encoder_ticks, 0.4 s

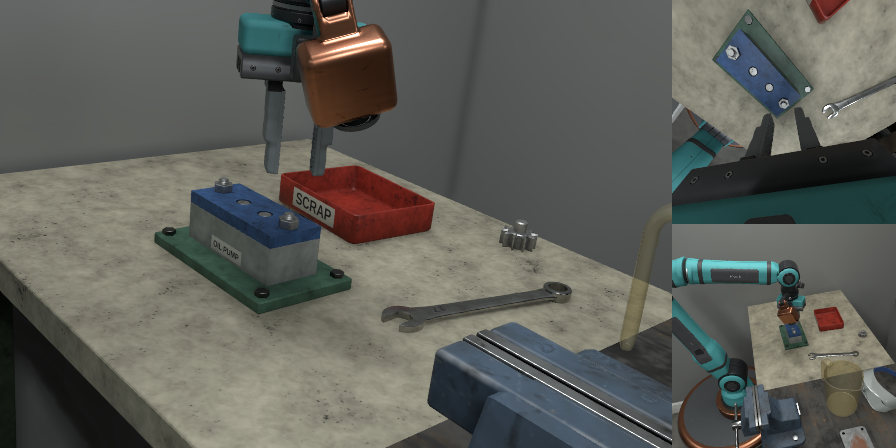R joints 6 -26 126 0 80 114, 386 -34 125, 0 0 -100, 87 -50 0, 30. Camera -76 -586 339, 64 68 -35, 75 -65 11
2117,1748,3477,2049,2964,3343,30

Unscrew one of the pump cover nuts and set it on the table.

2115,1754,3523,2049,2914,3350,30
